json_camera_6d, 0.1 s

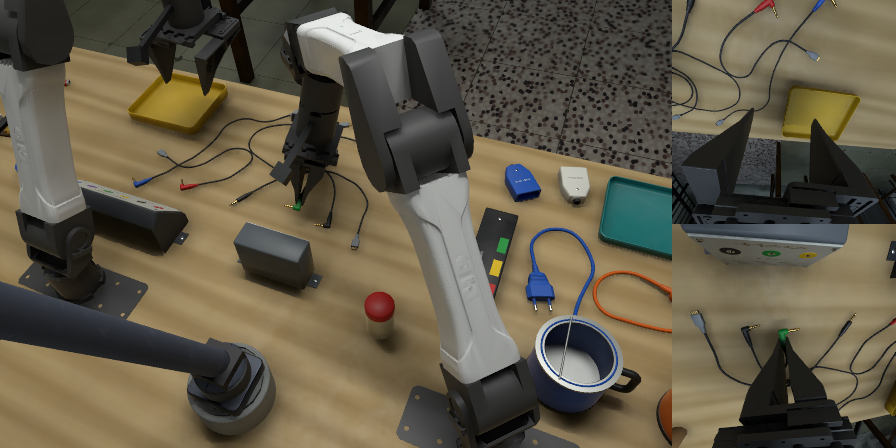R -53 -40 828, -16 68 71, -97 -24 1, 6. L -247 -233 894, 5 60 80, -90 -33 30, 75. Camera 659, -8 -61 -78
{"right": {"position": [-0.053, -0.040, 0.828], "rotation": [-0.184, 0.691, -0.699, -0.970, -0.244, 0.013], "gripper": 0.006}, "left": {"position": [-0.247, -0.233, 0.894], "rotation": [-0.441, 0.733, -0.518, -0.896, -0.330, 0.297], "gripper": 0.075}}

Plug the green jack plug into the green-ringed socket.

{"right": {"position": [-0.056, -0.042, 0.823], "rotation": [-0.057, 0.732, -0.678, -0.985, -0.152, -0.081], "gripper": 0.000}, "left": {"position": [-0.247, -0.233, 0.894], "rotation": [-0.441, 0.733, -0.518, -0.896, -0.330, 0.297], "gripper": 0.075}}
